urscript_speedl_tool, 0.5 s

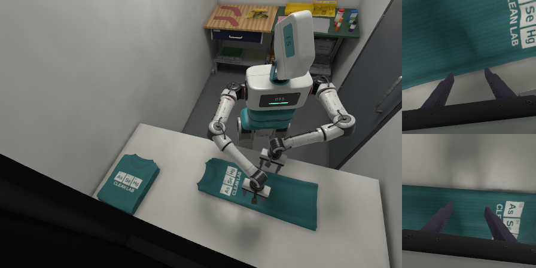R 161 1126 357, 0 100 0, -90 0 44, 83. L 278 1125 524, 0 100 0, -90 0 44, 81. Base. Camera 1218, -9 81 58, 99 11 0

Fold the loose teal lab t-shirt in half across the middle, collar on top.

speedl(in_tool([0.018, -0.028, 0.012, 0.01, -0.01, -0.21]), a=5) # right
rq_move(90) # right
speedl(in_tool([0.026, 0.072, 0.012, 0.01, -0.01, -0.21]), a=5) # left
rq_move(94) # left
set_base([0.000, 0.000, 0.000])
